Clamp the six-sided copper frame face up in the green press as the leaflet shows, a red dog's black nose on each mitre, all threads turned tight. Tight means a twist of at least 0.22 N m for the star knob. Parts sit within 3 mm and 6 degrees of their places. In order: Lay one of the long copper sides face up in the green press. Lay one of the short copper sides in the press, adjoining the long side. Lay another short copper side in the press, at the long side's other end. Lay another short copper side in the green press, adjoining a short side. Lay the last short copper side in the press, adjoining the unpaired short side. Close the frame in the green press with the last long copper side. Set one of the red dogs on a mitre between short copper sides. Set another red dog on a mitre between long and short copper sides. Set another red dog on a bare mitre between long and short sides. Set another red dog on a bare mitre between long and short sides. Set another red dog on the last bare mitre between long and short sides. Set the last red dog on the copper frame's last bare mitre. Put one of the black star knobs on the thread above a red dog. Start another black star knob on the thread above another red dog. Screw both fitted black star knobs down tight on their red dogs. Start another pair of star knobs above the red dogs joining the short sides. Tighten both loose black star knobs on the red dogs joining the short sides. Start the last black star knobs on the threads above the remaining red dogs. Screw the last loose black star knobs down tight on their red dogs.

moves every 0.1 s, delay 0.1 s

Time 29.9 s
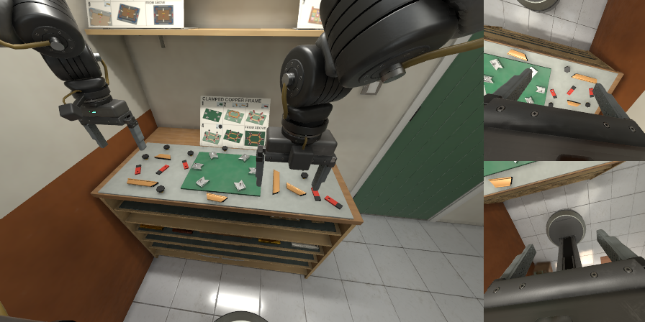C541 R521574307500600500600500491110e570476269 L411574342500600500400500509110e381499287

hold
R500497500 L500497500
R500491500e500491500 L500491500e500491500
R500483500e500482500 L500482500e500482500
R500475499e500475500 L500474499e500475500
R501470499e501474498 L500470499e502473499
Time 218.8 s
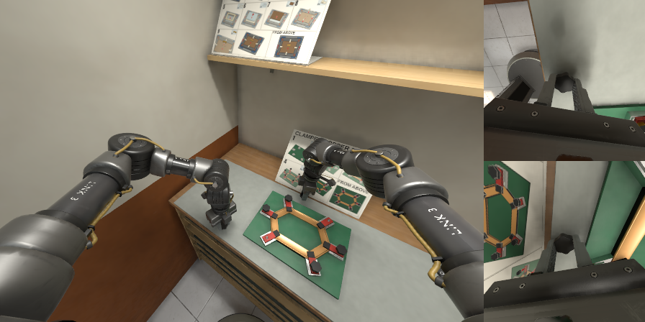C541 R573669372501600500478500402030e583571317 L477668333500600500577500564030e423572330

R519464459500480501500 L529465490500469501500
R528477444499473501500 L541477487500456501500e543475502
R532490436499469501500 L548490484500449500500e547490500
R530499440499471500500 L551497484500445500500e552493497
R524503450499475500500e529493479 L550500484500444500500e550502494
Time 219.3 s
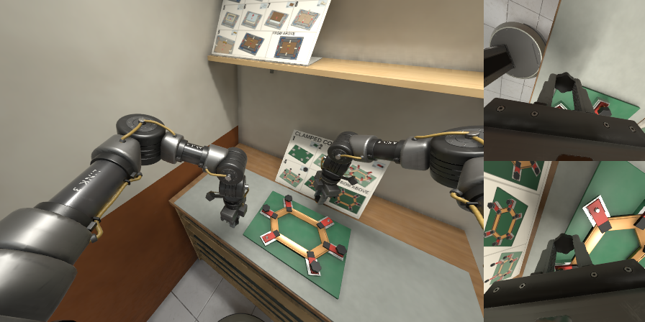C541 R582655353500600501512501401030e610554308 L492655329500600500532500595030e437561332

R514509468499484500500e523500483 L549499484500444499500e550497491
R507515483499492500500 L547501484500445499500e547502490
R503516493 L543500487500450499500
R501513498500499500500 L536503488500459500500
R500507500 L523509493500474500500
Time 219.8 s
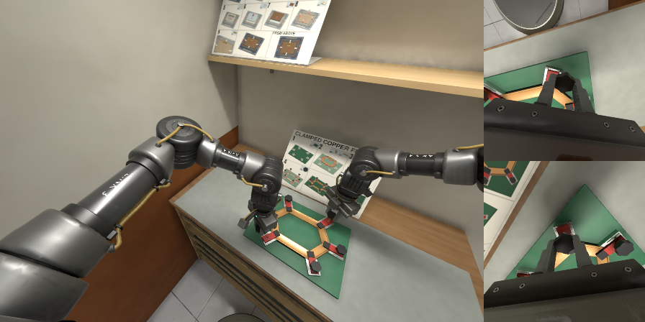C541 R589659339500600500536500407030e621554300 L515655321500600500446500584030e460561328

L511515496500486500500
L503515499
L500512499
hold
hold
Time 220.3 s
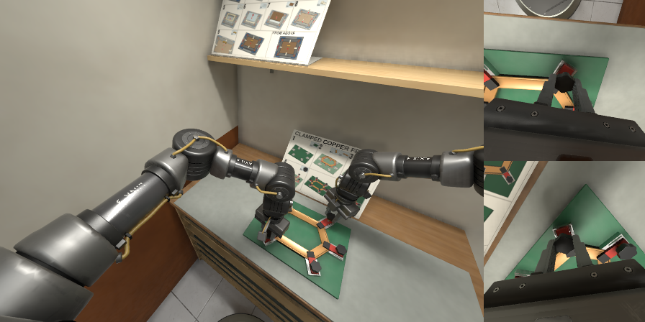C541 R589661339500600500536500407030e621555300 L522660319500600500426500568030e467568325

L500500500
hold
hold
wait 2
R499501499 L499500500
hold
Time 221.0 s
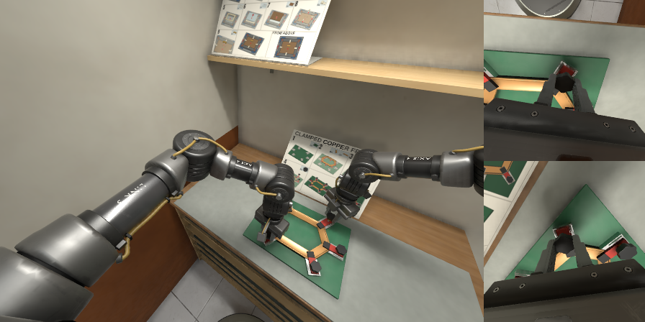C541 R589661339500600500536500407030e621555300 L522661319500600500427500568030e467568325

R499503499 L499502500
R500504500 L499504500
R500506500 L499506500
R500505500 L500505500
R500504500 L500503500
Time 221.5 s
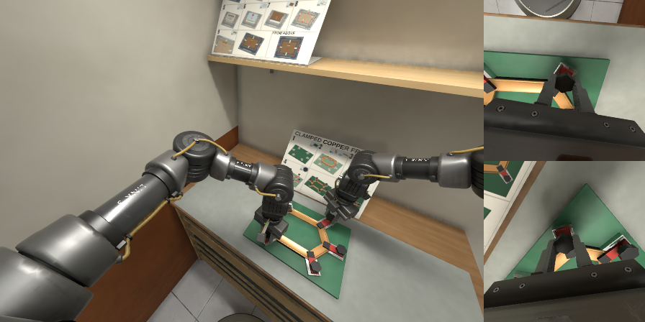C541 R589663339500600500536500407030e621557301 L521662319500600500427500568030e466569325

hold
hold
R500501500500510500500 L500501500500509500500
R500501500500522500500 L500501500500521500500
R500501500500540500500 L500501500500540500500e505487499
